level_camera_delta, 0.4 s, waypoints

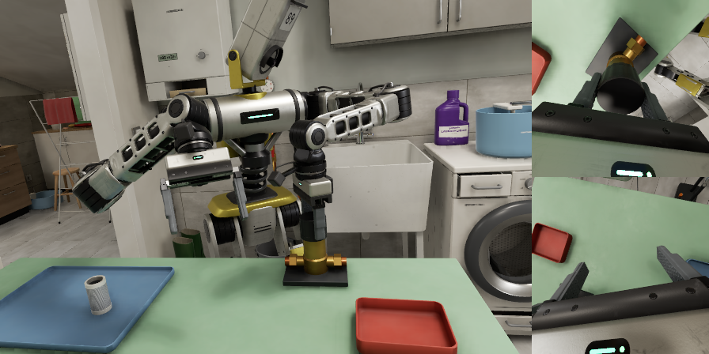R -118 222 579, 16 83 -53, -95 0 -30, 110. L 76 328 746, 0 100 1, -25 -1 97, 59. Base. Camera 443, -2 26 97, 100 9 0

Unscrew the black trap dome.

R500500500 L500500500500453500490 B500500500
